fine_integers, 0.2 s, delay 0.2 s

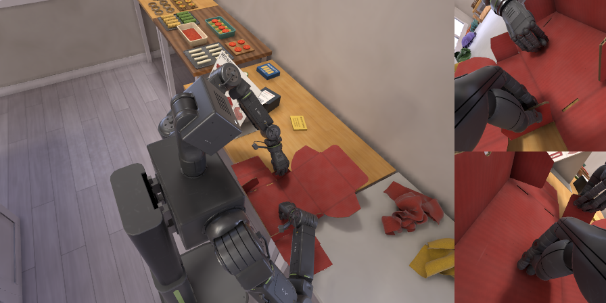R 387 -46 832, 1 6 -100, 21 98 6, 0, tips 12 54 93, 18 33 102, 4 33 97, -11 42 102, -23 43 91. L 466 124 888, 8 0 -100, 1 100 0, 0, tips 13 -33 104, 17 -42 105, 5 -43 104, -11 -44 102, -24 -43 92. Base. Camera -66 -405 1884, 30 57 -77, 89 -46 1
38684,-4607,83203,3331,31149,919,0,1159,5369,9275,1778,3332,10207,447,3286,9706,-1075,4221,10196,-2337,4336,9128,46596,12368,88832,212,30582,64,0,1264,-3256,10420,1746,-4153,10478,454,-4306,10413,-1117,-4386,10237,-2367,-4312,9247,0,0,0

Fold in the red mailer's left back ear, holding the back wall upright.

38578,-4699,82432,3337,31186,860,0,724,3664,10216,2379,4337,10559,66,4588,10381,-1077,4234,10203,-2343,4330,9129,46615,12311,88775,60,30587,41,0,1940,-7077,7898,1574,-2242,9420,426,-3462,9968,-988,-3772,9976,-2110,-3817,9052,3,2,0
